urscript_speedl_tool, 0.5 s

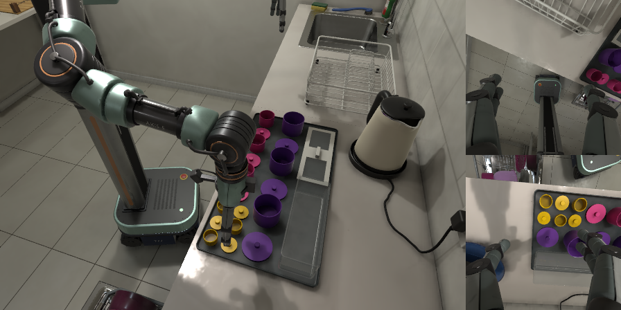R -3 559 344, 0 100 0, 18 0 98, 108, tips 0 -63 146, 12 61 147, -12 61 147. L 169 435 1108, 0 100 0, 6 0 -100, 126, tips 0 75 145, 12 -74 147, -12 -74 147. Base. Camera 726, 0 73 69, 100 0 0

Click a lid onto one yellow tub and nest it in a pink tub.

speedl(in_tool([0.002, -0.003, 0.048, 0.00, 0.01, 0.69]), a=5) # right
rq_move(99) # right
set_thumb([0.000, 0.021, 0.000]) # right
set_index([0.000, -0.035, -0.001]) # right
set_middle([0.000, -0.035, -0.001]) # right
speedl(in_tool([0.000, 0.000, 0.000, 0.00, 0.00, 0.00]), a=5) # left
rq_move(0) # left
set_thumb([0.000, 0.000, 0.000]) # left
set_index([0.000, 0.000, 0.000]) # left
set_middle([0.000, 0.000, 0.000]) # left
set_base([0.000, 0.000, 0.000])
